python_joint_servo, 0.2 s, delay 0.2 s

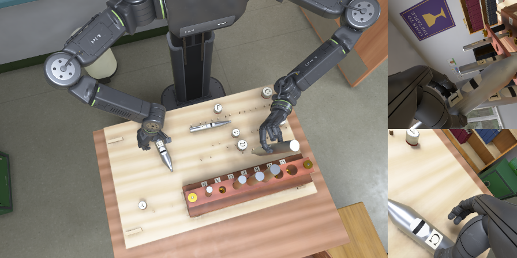R joints 102 58 -133 121 -113 74 -31, 405 -284 76, -5 32 -94, 15 -93 -33, 51, tips 13 8 105, 20 71 106, 6 71 105, -8 34 55, -18 33 50. L joints 96 47 -123 116 -47 -42 71, 586 80 260, 96 -7 -26, -3 94 -35, 28, tips 12 -16 104, 20 -57 106, 5 -58 105, -9 -36 47, -18 -35 43. Torso joints 874. Base. Camera 753 -219 1133, -32 8 -94, 27 96 -1
right.servo_j([1.781, 1.017, -2.324, 2.113, -1.977, 1.286, -0.541])
right.gripper.move(0.051)
right.move_thumb(0.013, 0.008, 0.105)
right.move_index(0.020, 0.071, 0.106)
right.move_middle(0.006, 0.071, 0.105)
right.move_ring(-0.008, 0.034, 0.055)
right.move_little(-0.018, 0.033, 0.050)
left.servo_j([1.679, 0.817, -2.151, 2.018, -0.813, -0.726, 1.240])
left.gripper.move(0.028)
left.move_thumb(0.012, -0.016, 0.104)
left.move_index(0.020, -0.057, 0.106)
left.move_middle(0.005, -0.058, 0.105)
left.move_ring(-0.009, -0.036, 0.047)
left.move_little(-0.018, -0.035, 0.043)
torso.move(0.874)
base.move(0.000, 0.000, 0.000)

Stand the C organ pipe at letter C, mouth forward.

right.servo_j([1.780, 1.016, -2.324, 2.111, -1.978, 1.285, -0.541])
right.move_thumb(0.013, 0.007, 0.105)
left.servo_j([1.712, 0.881, -2.113, 1.819, -1.485, -0.470, 1.636])
left.gripper.move(0.014)
left.move_thumb(0.014, -0.035, 0.099)
left.move_index(0.018, -0.045, 0.103)
left.move_middle(0.005, -0.050, 0.103)
left.move_little(-0.018, -0.034, 0.043)
